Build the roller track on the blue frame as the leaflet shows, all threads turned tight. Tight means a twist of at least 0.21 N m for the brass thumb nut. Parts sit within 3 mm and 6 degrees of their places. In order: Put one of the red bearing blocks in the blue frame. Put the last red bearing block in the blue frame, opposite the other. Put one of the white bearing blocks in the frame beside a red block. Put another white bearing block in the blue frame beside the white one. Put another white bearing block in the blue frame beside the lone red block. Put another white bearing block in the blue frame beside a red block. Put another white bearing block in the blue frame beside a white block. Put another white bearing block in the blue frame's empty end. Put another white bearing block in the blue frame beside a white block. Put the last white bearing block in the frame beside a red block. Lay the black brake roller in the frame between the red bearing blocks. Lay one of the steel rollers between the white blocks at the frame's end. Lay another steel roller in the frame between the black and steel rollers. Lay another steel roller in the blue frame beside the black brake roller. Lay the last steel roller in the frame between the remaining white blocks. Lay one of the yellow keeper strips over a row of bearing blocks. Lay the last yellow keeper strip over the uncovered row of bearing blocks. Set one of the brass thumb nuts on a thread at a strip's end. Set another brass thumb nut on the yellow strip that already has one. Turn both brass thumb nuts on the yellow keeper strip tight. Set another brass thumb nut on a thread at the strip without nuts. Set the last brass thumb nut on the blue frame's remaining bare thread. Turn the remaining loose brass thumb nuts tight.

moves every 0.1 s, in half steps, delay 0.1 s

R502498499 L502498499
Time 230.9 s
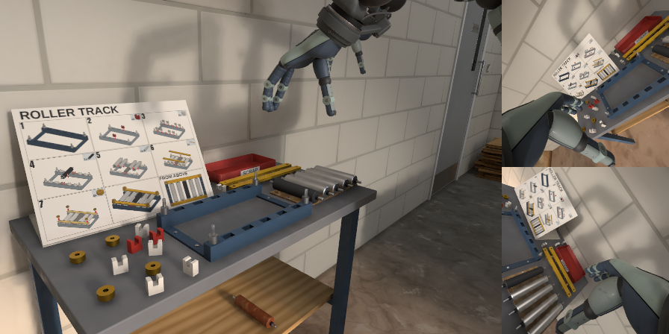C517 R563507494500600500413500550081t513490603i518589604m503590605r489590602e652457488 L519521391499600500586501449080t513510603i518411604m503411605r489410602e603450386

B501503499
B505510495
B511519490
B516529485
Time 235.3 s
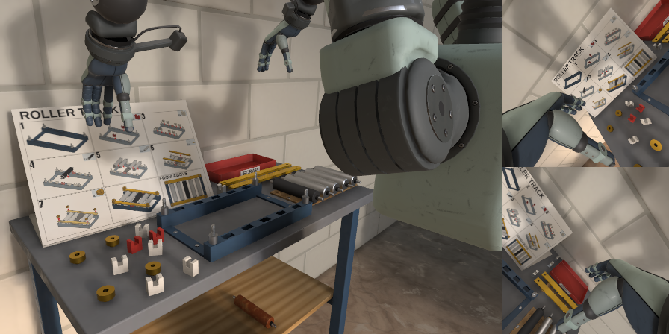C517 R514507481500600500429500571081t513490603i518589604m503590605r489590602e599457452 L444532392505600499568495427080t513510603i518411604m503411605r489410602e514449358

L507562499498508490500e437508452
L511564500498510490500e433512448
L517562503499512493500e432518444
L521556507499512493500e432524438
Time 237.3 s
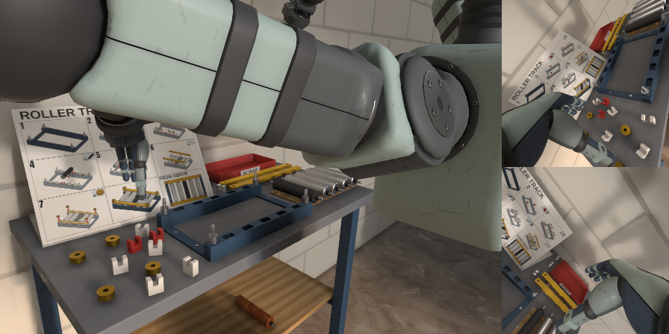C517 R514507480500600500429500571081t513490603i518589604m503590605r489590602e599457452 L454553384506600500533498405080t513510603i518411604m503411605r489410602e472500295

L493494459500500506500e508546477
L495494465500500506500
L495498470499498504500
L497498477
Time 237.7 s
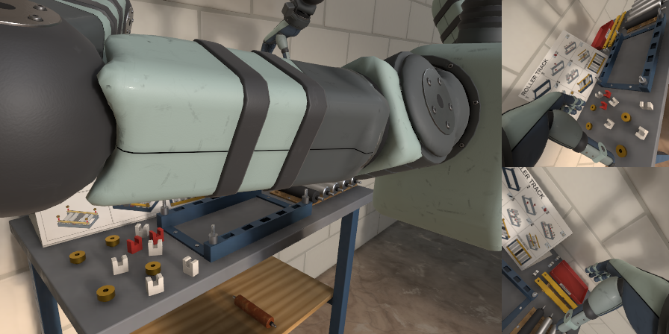C517 R514507480500600500429500571081t513490603i518589604m503590605r489590602e599457452 L452552375502600501533500405080t513510603i518411604m503411605r489410602e474511289

L500498486499500501500
L501498493
hold
hold
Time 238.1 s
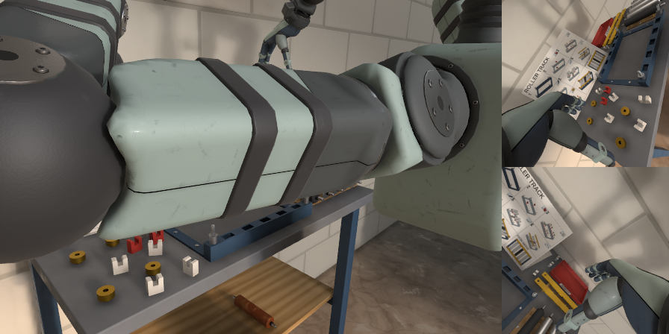C517 R514507480500600500429500571081t513490603i518589604m503590605r489590602e599457452 L451552372500600500533500406080t513510603i518411604m503411605r489410602e475514288

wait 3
L506496500
L507496499
hold
hold
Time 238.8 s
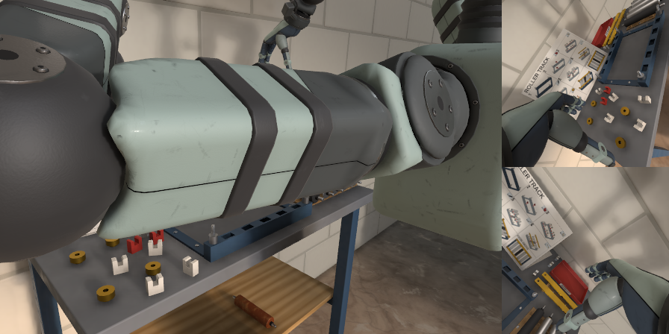C517 R514507480500600500429500571081t513490603i518589604m503590605r489590602e599457452 L452551372500600500533500406080t513510603i518411604m503411605r489410602e475514288

hold
R513506501500498500500t500503501i500497501m500497500r500497500
R525516503500496500500t500506501i500494501m500493500r500493500
R544530507500492500500t500509501i500491501m500490500r500491500
R562542511499488501500t500506500i500490500m500489500r500490500 L504498501
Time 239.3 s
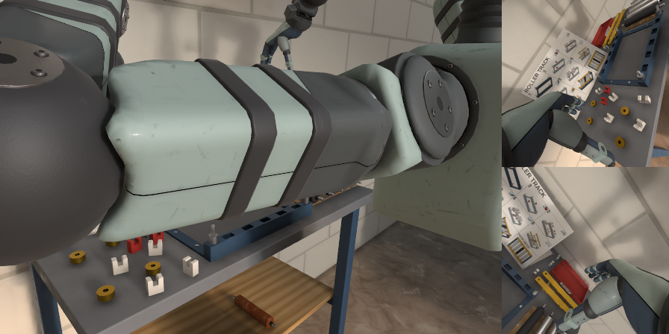C517 R517509481500600501428500569078t513494604i518584605m503585605r490585602e604459455 L452552372500600500533500406080t513510603i518411604m503411605r489410602e475514288

R582556513499484501500t500505500i500496500m500495500r500495500
R593566513500480500500t500505500i500496500m500496500r500495500
R598570515500480500500t500506501
R598570515499480501500t500516501i500491501m500495500r500498500
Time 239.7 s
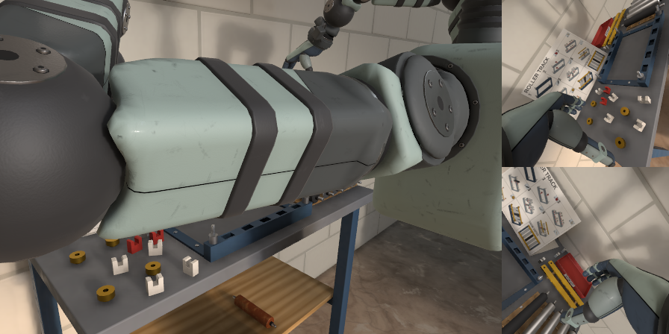C517 R534522484500600501420500560064t513501604i518577606m503577605r490577602e624468463 L452551372500600500533500406080t513510603i518411604m503411605r489410602e475514288

R596572513499480501500t500501500i500499500m500499500e601594532
R596572513500480500500t500507500i500496500m500498500e594622533
R598572515499480499500t500494499i500504499m500501500e589632520
R596570516499480499500m500501500e582630502
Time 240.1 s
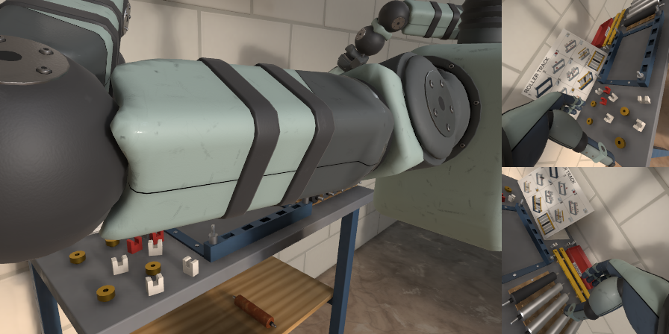C517 R554537487499600500412499548053t513508605i518572606m503575605r490576602e645492469 L452552372500600500533500406080t513510603i518411604m503411605r489410602e475514288

R584562512500482500500e564616490
R569550509501486499500i500501500
R548534505501490499500
R528520503499494499500
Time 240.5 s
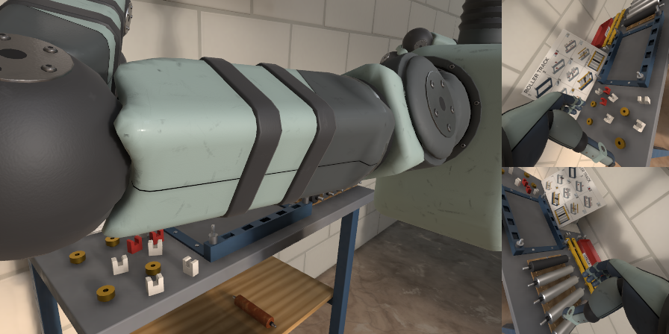C517 R569549490499600500407499538059t513504604i518576605m503575605r490576602e655510466 L452551372500600500533500406080t513510603i518411604m503411605r489410602e475514288

R514510500
hold
hold
hold
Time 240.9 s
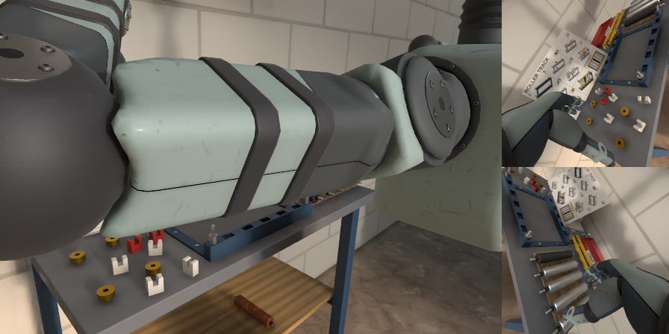C517 R573552491500600499407500535059t513504604i518576605m503575605r490576602e657515465 L452552372500600500533500406080t513510603i518411604m503411605r489410602e475514288

hold
hold
R503498500
R504496499
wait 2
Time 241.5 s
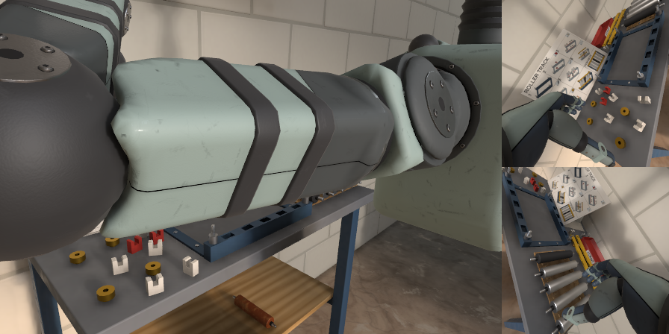C517 R574551491500600499407500536059t513504604i518576605m503575605r490576602e657515465 L452551372500600500533500406080t513510603i518411604m503411605r489410602e475514288

hold
Lm500501500
Li498500500m500513500r500507501
Li497500500m500540488r500532497
Li496500500m501547471r501553476
Li497500500m502537460r502548460
Li498500500m502517468r502525458
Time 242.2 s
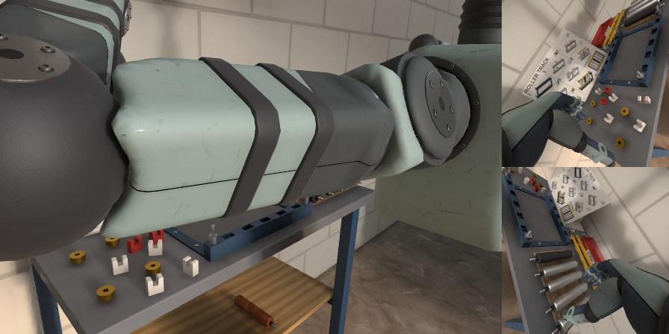C517 R574551491500600499407500536059t513504604i518576605m503575605r490576602e657515465 L452551372500600500533500406065t513510603i514411604m504454587r491453591e475514288

Lr501506474
hold
Lm500500498r500500496
L501502504500504500500t500497501i500503501
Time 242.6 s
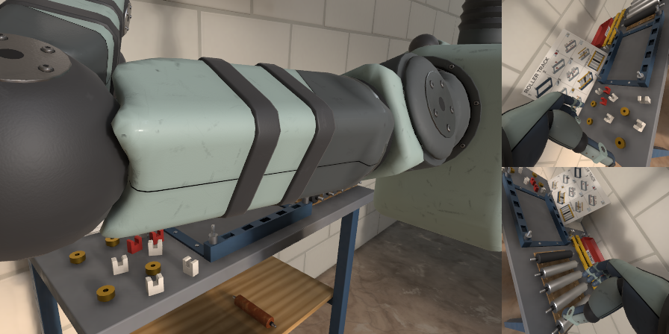C517 R574551491500600499407500536059t513504604i518576605m503575605r490576602e657515465 L452551372500600500533500406060t513510603i513411604m505464563r492467557e475514288

L502506516500512500500t500494501i500507501
L502512535500526500500t500490501i500510501
L502522561501544501500t500489500i500510500
L501532585501560501500t500489500i500510500e465432570
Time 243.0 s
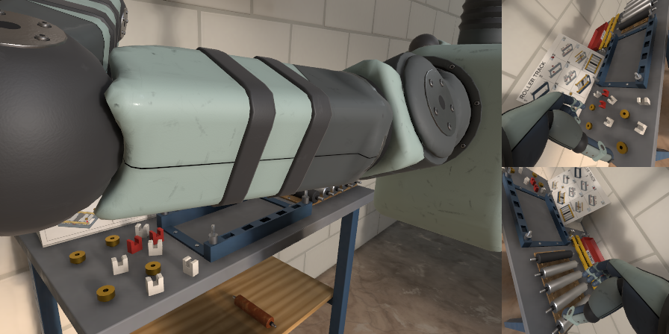C517 R574551490500600499407500536059t513504604i518576605m503575605r490576602e657515465 L452553378500600499520499402048t513503605i513420605m505463562r492467555e473507292

L500540603501574499500t500489500i500510500e454428609
L500544615501582499500t500489500i500511500e452440643
L500546617503584500500t500495500i500504500
R501500499 L504550607503576500500t501484498i501515498m500500498r500499499
